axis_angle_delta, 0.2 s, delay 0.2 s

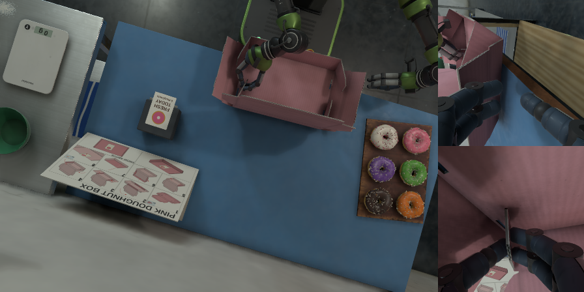R 517 -141 42, 70 -17 -69, 22 97 -1, 0, tips 0 -8 144, 12 5 146, -12 5 146. L 392 284 54, 23 -82 -52, -2 53 -85, 19, tips 0 19 145, 12 -17 146, -12 -17 146. Base. Camera 793 -157 1377, -3 -1 -100, -28 96 0

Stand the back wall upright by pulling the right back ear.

right position: -0.2 0.1 -1.4; rotation: -0.02 -0.96 -0.28 2.8; thumb: 0.0 2.4 -1.5; index: 0.0 -2.2 -1.2; middle: 0.0 -2.0 -1.1
left position: 0.0 0.0 0.0; gripper: 2.0; thumb: 0.0 0.1 0.0; index: 0.0 0.0 0.0; middle: 0.0 0.0 0.0
base: 0.0 0.0 0.0
